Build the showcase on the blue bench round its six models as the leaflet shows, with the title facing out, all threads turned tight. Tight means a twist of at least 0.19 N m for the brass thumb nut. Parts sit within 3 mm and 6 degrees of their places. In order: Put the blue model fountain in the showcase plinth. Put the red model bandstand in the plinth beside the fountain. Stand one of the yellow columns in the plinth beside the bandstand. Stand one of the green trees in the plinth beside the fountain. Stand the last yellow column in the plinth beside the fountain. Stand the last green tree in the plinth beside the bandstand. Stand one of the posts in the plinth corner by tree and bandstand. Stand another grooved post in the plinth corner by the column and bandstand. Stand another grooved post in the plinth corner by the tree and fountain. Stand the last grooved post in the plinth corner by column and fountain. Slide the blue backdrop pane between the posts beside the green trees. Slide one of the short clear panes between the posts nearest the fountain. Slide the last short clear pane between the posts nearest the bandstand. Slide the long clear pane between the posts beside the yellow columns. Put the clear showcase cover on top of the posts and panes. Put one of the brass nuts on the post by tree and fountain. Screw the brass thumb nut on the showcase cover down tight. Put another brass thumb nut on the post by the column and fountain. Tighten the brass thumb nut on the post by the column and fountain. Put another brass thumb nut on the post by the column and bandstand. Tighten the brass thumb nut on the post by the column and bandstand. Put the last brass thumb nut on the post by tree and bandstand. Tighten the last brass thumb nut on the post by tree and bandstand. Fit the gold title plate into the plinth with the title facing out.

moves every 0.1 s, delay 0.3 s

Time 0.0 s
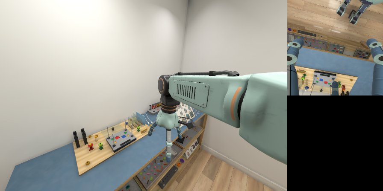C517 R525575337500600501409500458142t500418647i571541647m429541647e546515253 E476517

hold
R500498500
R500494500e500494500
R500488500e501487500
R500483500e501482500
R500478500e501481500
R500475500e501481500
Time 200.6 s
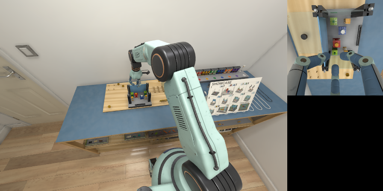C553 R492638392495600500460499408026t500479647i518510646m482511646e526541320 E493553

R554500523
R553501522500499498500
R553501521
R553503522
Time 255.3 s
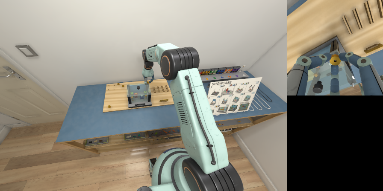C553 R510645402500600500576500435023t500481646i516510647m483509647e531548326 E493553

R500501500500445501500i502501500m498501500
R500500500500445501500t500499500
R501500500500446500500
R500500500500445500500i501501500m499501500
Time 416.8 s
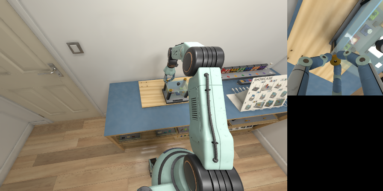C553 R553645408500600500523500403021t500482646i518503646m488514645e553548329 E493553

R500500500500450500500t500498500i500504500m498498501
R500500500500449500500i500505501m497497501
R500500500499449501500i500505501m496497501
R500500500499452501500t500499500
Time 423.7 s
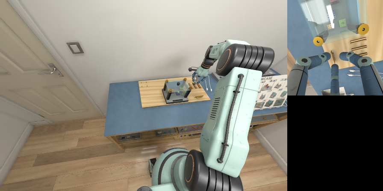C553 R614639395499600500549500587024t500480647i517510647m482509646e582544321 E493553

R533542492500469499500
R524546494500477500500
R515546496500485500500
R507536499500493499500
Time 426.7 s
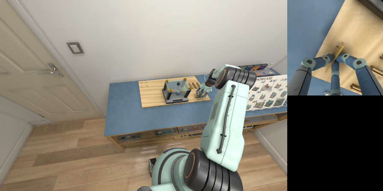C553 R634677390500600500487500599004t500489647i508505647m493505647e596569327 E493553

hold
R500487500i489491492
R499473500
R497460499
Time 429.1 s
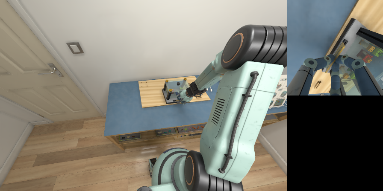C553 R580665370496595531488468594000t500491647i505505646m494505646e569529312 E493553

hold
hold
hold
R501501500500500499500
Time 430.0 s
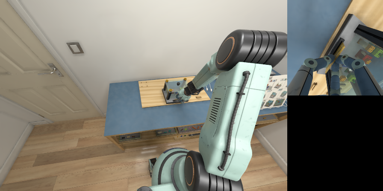C553 R579667373498595531486469594000t500491647i505505646m493504646e568532315 E493553

R501503503
R500504502
R500503502
R500500500
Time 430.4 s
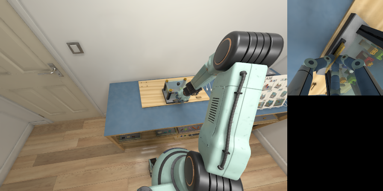C553 R580669374499595531485469594000t500491647i505505646m493504646e568533316 E493553

hold
hold
hold
Rt499513493i491490493m509491493
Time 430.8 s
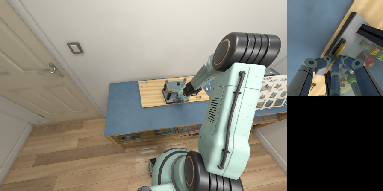C553 R580669375499595531485469594000t500491647i505505646m493504646e568533316 E493553

Rt499513493
Rt499513493
R499500500t499513493
R498500498t499513493
R497501498t499513493m510490493
R497501499t499513493
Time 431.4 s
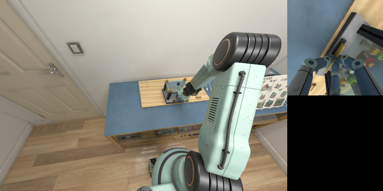C553 R580669374499595531485469594000t500491647i505505646m493504646e568533316 E493553

R497501500500500503500t499513492i492490493m509491493
R498501501499500505500t498513492
R499501502499500504500t498513492
R499500503t498513493
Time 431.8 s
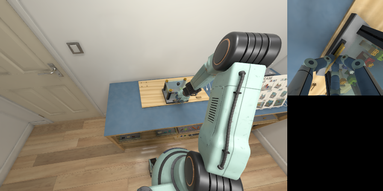C553 R579669374498595532486468594000t500491647i505505646m493504646e568533316 E493553

R499500504500500501500t498513493i492490494m509491494
R499500504t498514493
R499500503t500512494i488492492m513492491
R499500504
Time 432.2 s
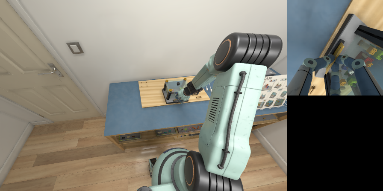C553 R579669375494595531487469594000t500491646i505504646m493504646e569534317 E493553

hold
R499499502
hold
hold
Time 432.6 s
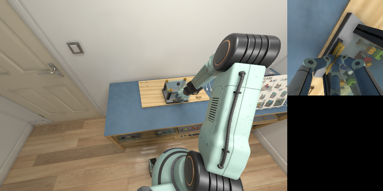C553 R579669376494595531487469594000t500491646i505505646m494505646e569534317 E493553

hold
R499501501
R499502501
R499503501
R499503502
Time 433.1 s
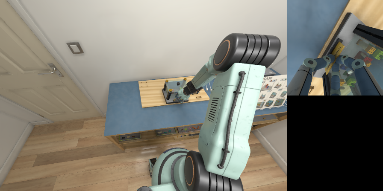C553 R579669376494595531487469594000t500491646i505505646m493505646e569534317 E493553

R499503502
R499504501
hold
R499499501
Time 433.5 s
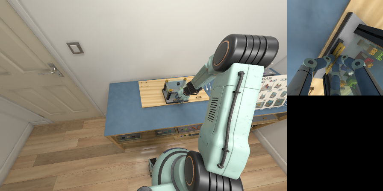C553 R579670376494595531487469594001t500491646i505505646m493505646e569535318 E493553

hold
hold
hold
hold
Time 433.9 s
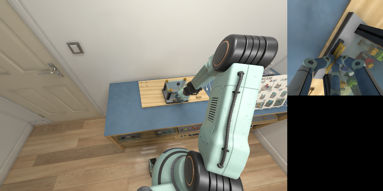C553 R579670376494595531487469594001t500491646i505506646m493505646e570535318 E493553

hold
R500500500
hold
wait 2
R500500500
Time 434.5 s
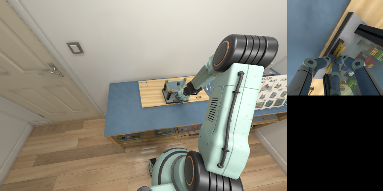C553 R579670376494595531487469594001t500491646i505505646m493505646e570535318 E493553

hold
hold
Ri489491492m512491491
hold
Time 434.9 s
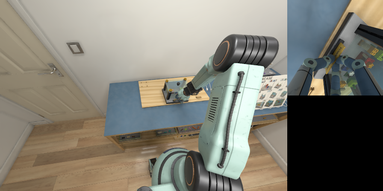C553 R579670376494595531487469594000t500491646i505505646m493505646e570535317 E493553

Rt500509496i493493494m509493494
Rt500501499i501497498m500498498
Rt500495500i508501500m494501500
Rt500494500i509502501m492502500
Rt500495500i509502501m492502501
Ri505502501m496502501
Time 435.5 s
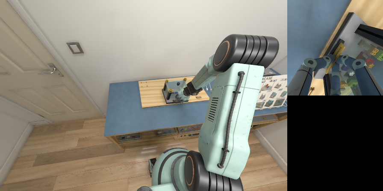C553 R579670376494595531487469594004t500489646i507506645m492506646e570535317 E493553

Rt500499500i501501500m499501500
Ri499500500m501500500
Rt500501500
Ri498500500m501500500
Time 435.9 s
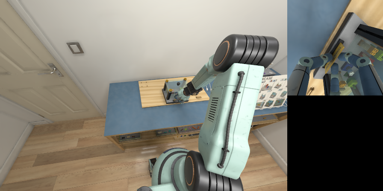C553 R579670376494595531487469594016t500485646i514508646m486507646e570535317 E493553

Rt500503500i497499500m503499500
Rt500504500i496498500m504498500
Rt500504500i496498500m504498500
Rt500504500i496497500m504498500
Rt500499500i496497500m505498500
Rt500499500i495497500m505497500
Ri495497500m505497500
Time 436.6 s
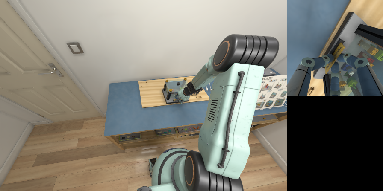C553 R579670376494595531487469594008t500488647i510506647m489506647e570535317 E493553

Rt500503499i497498498m502498498
Rt500506497i494496495m506496495
Rt500509496i490494493m510494493
Rt500509496i490494493m510494493
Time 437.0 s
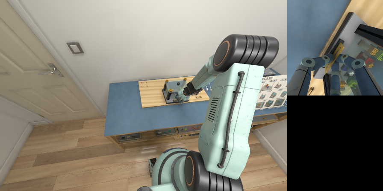C553 R579670376494595531487469594004t500487647i507505648m493504648e570535317 E493553

hold
hold
R499499503
R498499505
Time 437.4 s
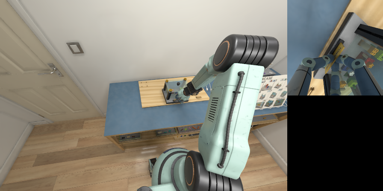C553 R579670376494595531487469594001t500489646i506504646m494504646e570535317 E493553

R498500504
Rm510494494
hold
hold
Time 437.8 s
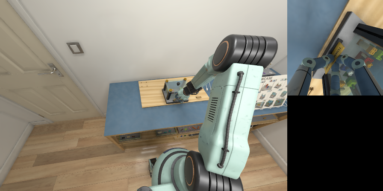C553 R579670377494595531487469594001t500489646i506504646m494504646e569535318 E493553

R500500500
hold
hold
hold
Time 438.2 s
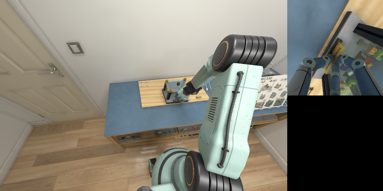C553 R579670377494595531487469594001t500489646i506504646m494504646e570535318 E493553

R500500500
hold
hold
hold
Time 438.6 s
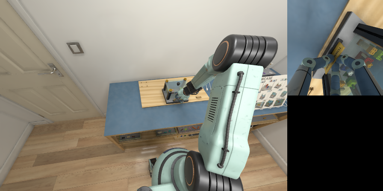C553 R579670377494595531487469594001t500489646i506504646m494504646e570535318 E493553

Rm509494494
Rt500505497i496496496m504496496
Rt500499499i503500499m497500499
Rt500496500i508503500m493503500
Rt500496501i508503501m492503501
Rt500497501i507503501m493503501
Ri503501501m497501501
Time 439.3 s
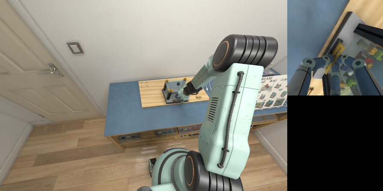C553 R579670377494595531487469594004t500488646i507505645m493505645e570535318 E493553

Ri500500501
Rt500501500i499500500m501500500
Rt500501500
hold
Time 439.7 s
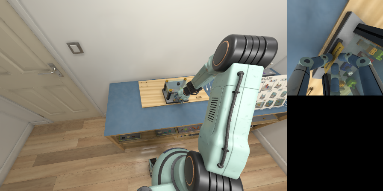C553 R579670377494595531487469594015t500485647i514508647m486508647e570535318 E493553

R500498500t500492500i506503500m495503500
R500492499t500489500i509505500m491505500
R500485496m492505500
R501475492
R501467489499500500500
R502459484497500500500
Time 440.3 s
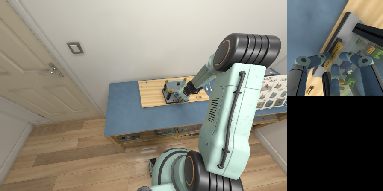C553 R579667376494595531487468594031t500476647i520512646m480512646e569532315 E493553

R502454481494500499500
R502453478491499498500
R503454478488499498500
R503458481486500497500
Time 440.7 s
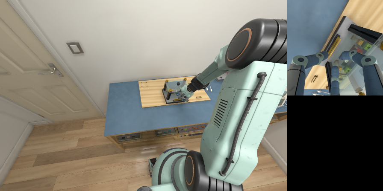C553 R579650369494596527487472595036t500474647i522513647m478513646e566521303 E493553

R503465484485500497500
R502474488487500498500
R501482491491500498500
R500491496495500499500
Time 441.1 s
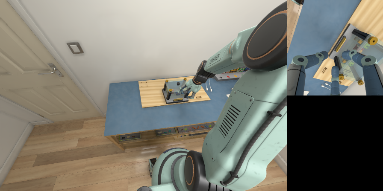C553 R581632360498600509485491598036t500474647i522513647m478513646e563513292 E493553

R500497499
hold
hold
hold
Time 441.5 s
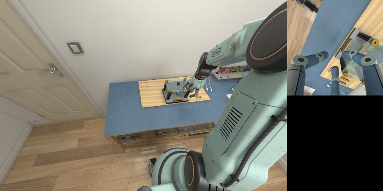C553 R581627358500600501485499599036t500474647i522513647m478513646e562513291 E493553

hold
hold
hold
hold
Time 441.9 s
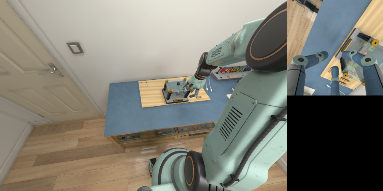C553 R581627358500600501485499599036t500474647i522513647m478513646e562513291 E493553

hold
hold
hold
hold
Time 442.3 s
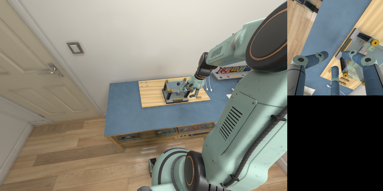C553 R581627358500600501485499599036t500474647i522513647m478513646e562513291 E493553

done
